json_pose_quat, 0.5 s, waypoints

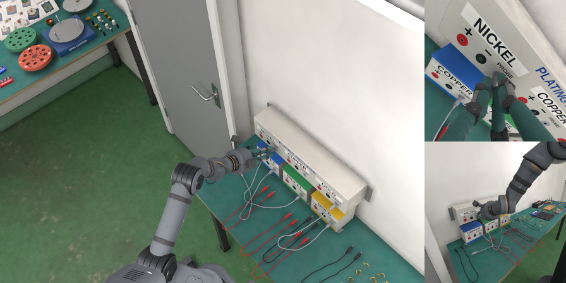R 403 -560 1011, 0 -88 -47, 0 -47 88, 14. Base. Camera -430 100 2564, 53 -27 -80, -60 -79 -14
{"arm": {"position": [0.403, -0.560, 1.011], "rotation": [0.514, 0.858, -0.002, -0.002], "gripper": 0.014}, "base": [0.000, 0.000, 0.000]}

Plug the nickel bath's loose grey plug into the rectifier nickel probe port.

{"arm": {"position": [0.397, -0.582, 1.015], "rotation": [0.529, 0.849, -0.006, -0.003], "gripper": 0.000}, "base": [0.000, 0.000, -0.001]}
